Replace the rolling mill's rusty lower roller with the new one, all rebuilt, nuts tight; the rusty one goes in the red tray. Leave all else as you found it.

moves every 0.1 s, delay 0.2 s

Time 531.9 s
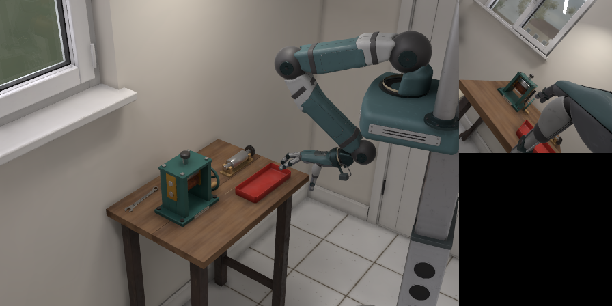C531 R552767653455588514419453534096t515488623i521606624m504606625e543671661

hold
Rm500498500
Ri498500500m500481499
Ri496500500m500456485
Ri495500500m501444462
Rm502458456
Ri498500500m502481468
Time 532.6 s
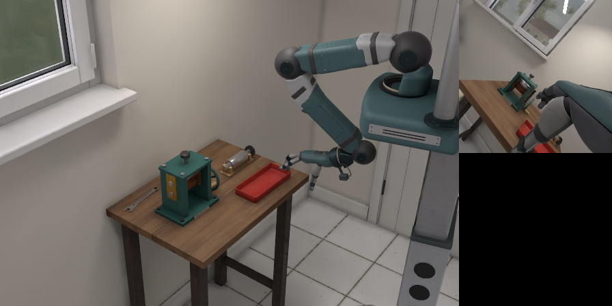C531 R552767653455588514419453534086t515488623i518605624m504573618e543671661

Rm501496486
Rm501499493
Rt500501500i499499500m500500495
R500499500t500511501i499489501
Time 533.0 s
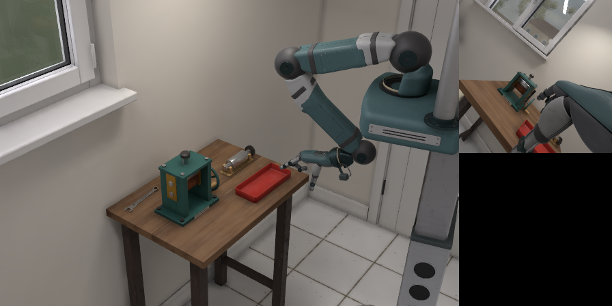C531 R552767653455588514419453534072t515488623i516605624m506544578e543671661

Rt500514501
R500499500t500514499i500485496
R500499500t500511493i500487489
Rt500513485i501486483
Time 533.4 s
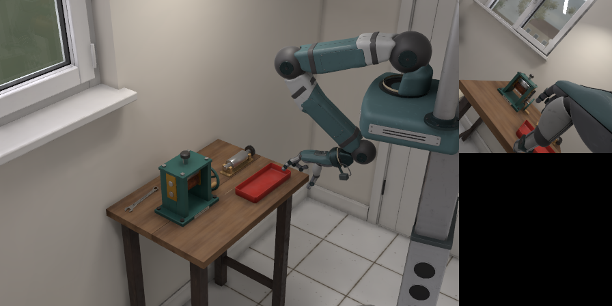C531 R552767653455588514419453534055t515499624i515595625m506544574e543671661

Rt500511485i501489487
Rt501511489i501490493
Rt501512494i501490498
Rt502511498i501494500
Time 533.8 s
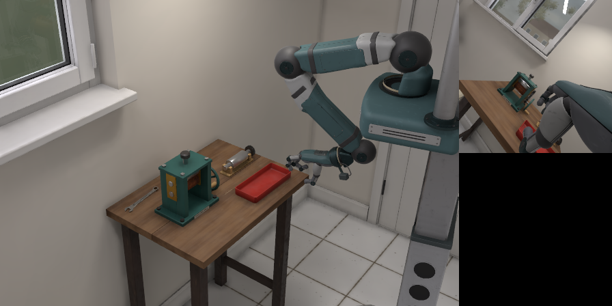C531 R552766653455588514419453534030t516515610i516576608m506544574e542670661

Rt501507498i501496498m500500499
R497501501500500499500t501506500i501495500m500500501
R494504503501499498500t499498499i500495498m500500499
R490506505501499497500t500505497i502489496m500500497
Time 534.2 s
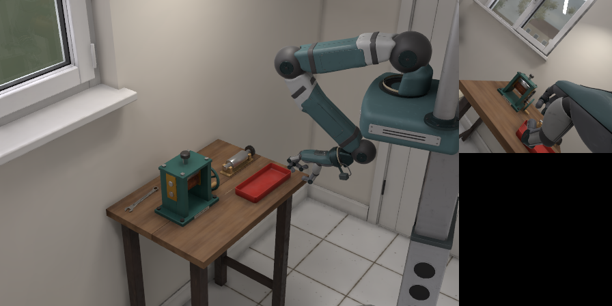C531 R552767653455588514419453534015t517526606i517568607m506544574e542670661

R486508507501499495500t500501500i500499501m500500501
R481509510502498494500m500500501
R477509512503498493500t500500501i499500502
R474508513503497491500t500500501i499501501
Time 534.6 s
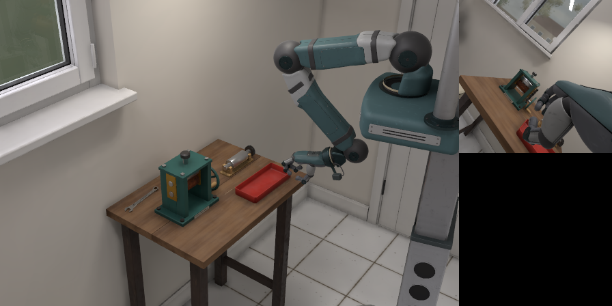C531 R547770656460590515416457532008t517530605i518562606m506543573e542666662

R470507515503497490500i500501500
R467505517503496489500
R465501518503496488500
R463497520503495488500
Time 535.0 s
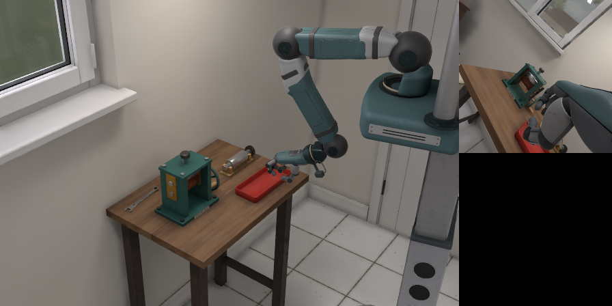C531 R535774662471594518409467526009t517529606i518564608m506543574e541656663

R462491521503495487500
R462485521502494486500
R462478521502493486500
R464472521502493486500
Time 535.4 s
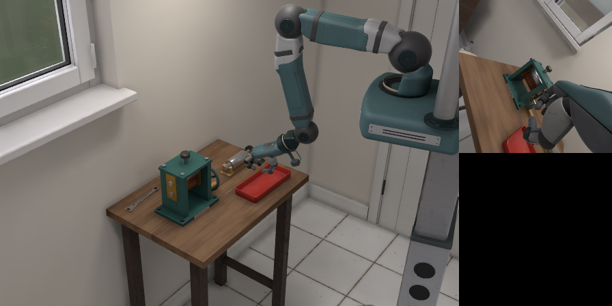C531 R520771671487597521403483518010t517529607i518564608m506543574e542640663

R467465521502492486500
R470457520502492485500
R474450518501492486500
R479445515500492486500
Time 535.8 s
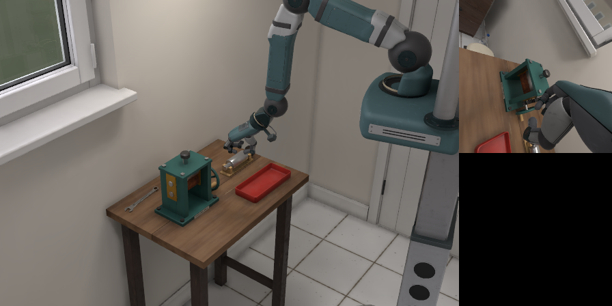C531 R505758680505597524400504507010t517529607i518564608m506543574e546621663

R484441514500491486500
R489437512500491487500
R494435510499492488500
R499435507499492488500
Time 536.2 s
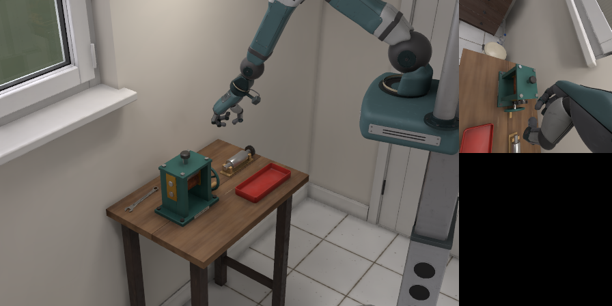C531 R497733686521594527403524494010t517529607i518564608m506543574e555603660

R503436505498492488500
R507439504498493489500
R509442502498494491500
R511447500498494492500
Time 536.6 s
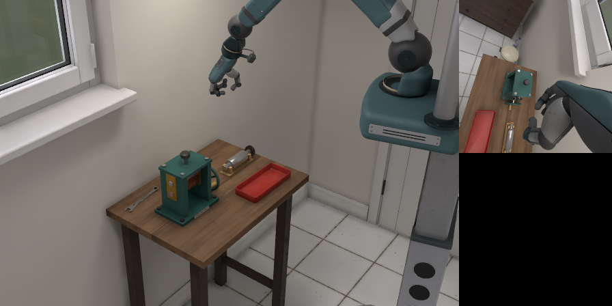C531 R497705689533590529410539482010t517529607i518564608m506543574e565590656

R512453499498494492500
R512459499498495493500
R511466499498497495500
R509474499499498496500
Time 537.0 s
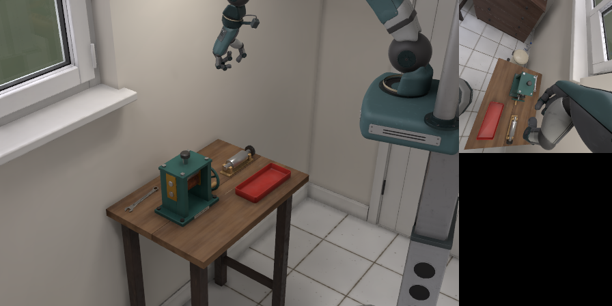C531 R502682689540586531417549473010t517529607i518564608m506543574e574582653

R506482499499498497500
R503490500
R501497500
hold
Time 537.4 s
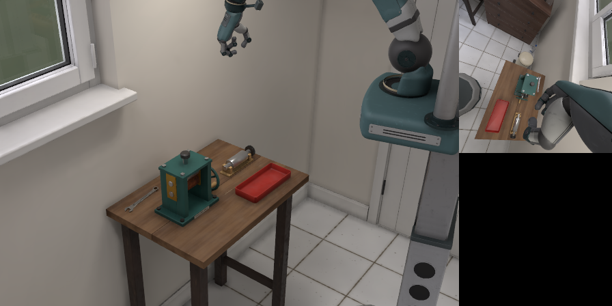C531 R505672688543585531420552469010t517529607i518564608m506543574e579578651

hold
R500501500
R500504500e499504500
R500509500e499509500
R500513500e500514500
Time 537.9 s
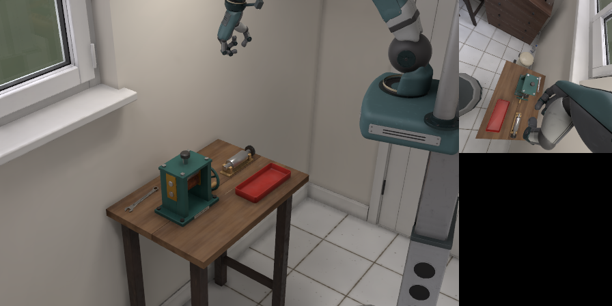C531 R506672688544585531420552469010t517529607i518564608m506543574e579578651

R500516500e500517500
R500519500e499520500
R500523500e499522501
R500527500e498523501
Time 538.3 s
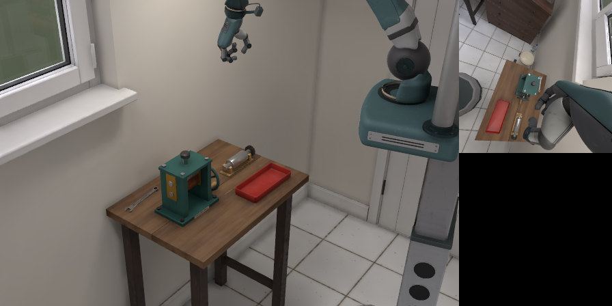C531 R506678688544585531421552469010t517529607i518564608m506543574e579584651

R500524500e498522501
R500521500e499521500
R501519500e500520500
R501520500e500521500
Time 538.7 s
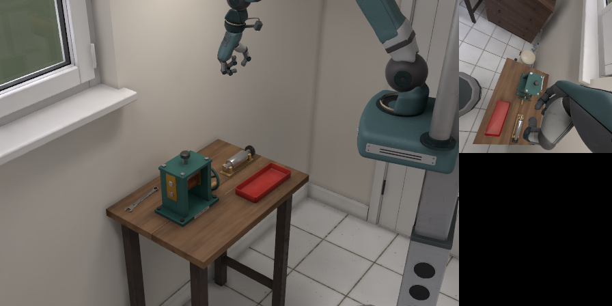C531 R505689688544585531421552469010t517529607i518564608m506543574e578593651

R500521500e499522500
R500522500e499522500
R500522500e499522501
R500521500e499522500
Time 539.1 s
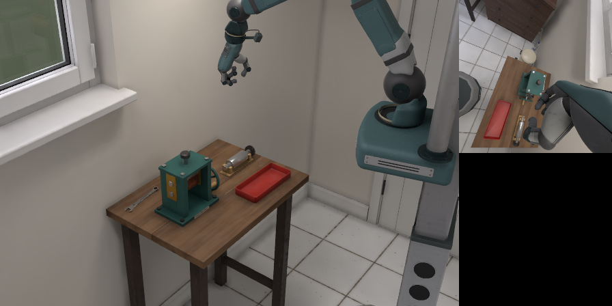C531 R506698688544585531421552469010t517529607i518564608m506543574e579602651

R500521500e499522500
R500520500e500521500
R500521500e499521500
R500520500e500521500
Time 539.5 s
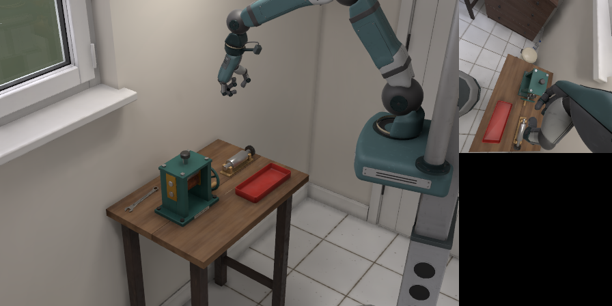C531 R506707688544585531421552469010t517529607i518564608m506543574e578612651

R500521500e500522500
R500521500e500522500
R500522500e499522500
R500521500e500521500
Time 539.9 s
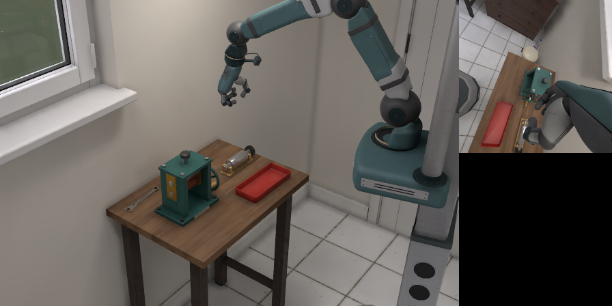C531 R506716688544585531421552469010t517529607i518564608m506543574e579621651

R501522500e499521500
R501521500e500521500
R500520500e500522500
R500521500e499522500
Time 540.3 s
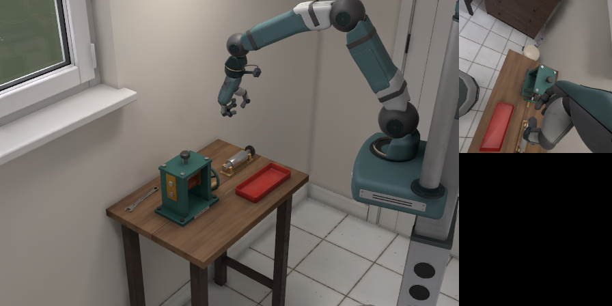C531 R506726688544585531421552469010t517529607i518564608m506543574e578630651

R500521500e499521500
R500520500e499521500
R500519500e500521500
R500516500e501520500
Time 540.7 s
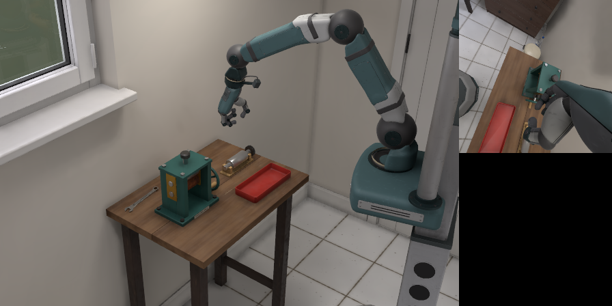C531 R506735688544585531421552469010t517529607i518564608m506543574e579639651

R500513500e501518500
R500509500e500511500
Re499505500
hold
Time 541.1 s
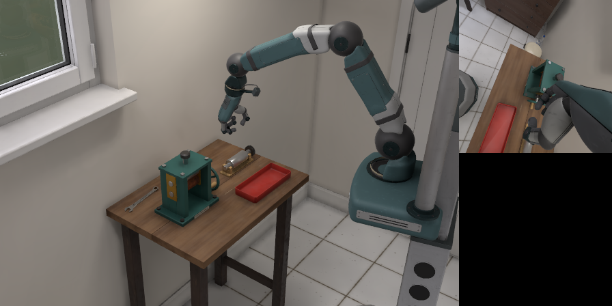C531 R506742688544585531421552469010t517529607i518564608m506543574e579648651

hold
hold
B500500503
B500500509
B500500518
